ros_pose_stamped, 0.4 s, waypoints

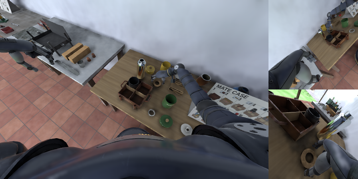R 563 -257 36, 1 0 -100, 42 91 0, 85, tips 15 -3 124, 24 97 125, 6 97 125, -10 41 66, -22 39 59. L 456 390 402, 1 0 -100, -64 77 0, 53, tips 15 -13 125, 24 -80 126, 7 -81 126, -10 -40 66, -22 -39 59. Base. Head -5 60. Camera 116 -6 704, 50 -4 -87, -9 -100 0
right_pose: {position: {x: 0.5631, y: -0.2573, z: 0.0356}, orientation: {x: 0.216, y: 0.976, z: 0.001, w: 0.002}}
right_gripper: {position: 0.0854}
right_thumb: {thumb_x: 0.0149, thumb_y: -0.0034, thumb_z: 0.1243}
right_index: {index_x: 0.0236, index_y: 0.0969, index_z: 0.1250}
right_middle: {middle_x: 0.0060, middle_y: 0.0972, middle_z: 0.1255}
right_ring: {ring_x: -0.0097, ring_y: 0.0405, ring_z: 0.0658}
right_little: {little_x: -0.0216, little_y: 0.0392, little_z: 0.0594}
left_pose: {position: {x: 0.4560, y: 0.3898, z: 0.4022}, orientation: {x: -0.342, y: 0.940, z: 0.000, w: 0.003}}
left_gripper: {position: 0.0528}
left_thumb: {thumb_x: 0.0151, thumb_y: -0.0131, thumb_z: 0.1247}
left_index: {index_x: 0.0238, index_y: -0.0805, index_z: 0.1258}
left_middle: {middle_x: 0.0067, middle_y: -0.0812, middle_z: 0.1258}
left_ring: {ring_x: -0.0098, ring_y: -0.0403, ring_z: 0.0656}
left_little: {little_x: -0.0215, little_y: -0.0388, little_z: 0.0595}
base: {forward: 0.0000, left: 0.0000, turn_left: 0.000}
head: {pan: -0.085, tilt: 1.047}

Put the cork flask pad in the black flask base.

right_pose: {position: {x: 0.5638, y: -0.2572, z: 0.0184}, orientation: {x: 0.212, y: 0.977, z: -0.002, w: 0.002}}
right_gripper: {position: 0.0853}
right_thumb: {thumb_x: 0.0151, thumb_y: -0.0028, thumb_z: 0.1242}
right_index: {index_x: 0.0236, index_y: 0.0971, index_z: 0.1250}
right_little: {little_x: -0.0214, little_y: 0.0395, little_z: 0.0595}
left_gripper: {position: 0.0529}
left_thumb: {thumb_x: 0.0152, thumb_y: -0.0128, thumb_z: 0.1247}
left_index: {index_x: 0.0238, index_y: -0.0806, index_z: 0.1258}
left_middle: {middle_x: 0.0067, middle_y: -0.0813, middle_z: 0.1258}
left_ring: {ring_x: -0.0099, ring_y: -0.0403, ring_z: 0.0656}
left_little: {little_x: -0.0215, little_y: -0.0389, little_z: 0.0596}
